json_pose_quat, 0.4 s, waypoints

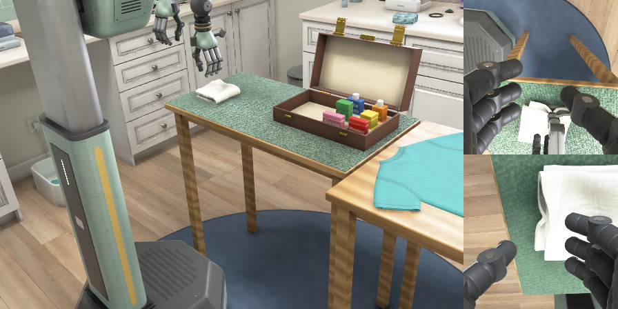R 468 122 890, 0 4 -100, -1 -100 -4, 43, tips 0 -31 145, 23 30 147, 0 30 147, -23 30 147. L 436 270 990, -1 0 -100, 100 2 -1, 35, tips 0 27 145, 23 -25 147, 0 -25 147, -23 -25 146. Base. Camera -583 -1195 1462, 57 66 -49, 73 -68 -8
{"right": {"position": [0.468, 0.122, 0.890], "rotation": [0.020, -1.000, 0.003, 0.002], "gripper": 0.043, "thumb": [0.000, -0.031, 0.145], "index": [0.023, 0.030, 0.147], "middle": [0.000, 0.030, 0.147], "ring": [-0.023, 0.030, 0.147]}, "left": {"position": [0.436, 0.270, 0.990], "rotation": [0.002, -0.700, -0.714, 0.002], "gripper": 0.035, "thumb": [0.000, 0.027, 0.145], "index": [0.023, -0.025, 0.147], "middle": [0.000, -0.025, 0.147], "ring": [-0.023, -0.025, 0.146]}, "base": [0.000, 0.000, 0.000]}

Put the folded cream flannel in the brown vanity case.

{"right": {"position": [0.462, 0.004, 0.866], "rotation": [0.218, -0.976, 0.022, -0.002], "gripper": 0.061, "thumb": [0.000, -0.040, 0.145], "index": [0.023, 0.039, 0.147], "middle": [0.000, 0.039, 0.147], "ring": [-0.023, 0.039, 0.147]}, "left": {"position": [0.436, 0.268, 0.990], "rotation": [0.003, -0.700, -0.714, 0.001], "thumb": [0.000, 0.028, 0.145], "ring": [-0.023, -0.026, 0.146]}}
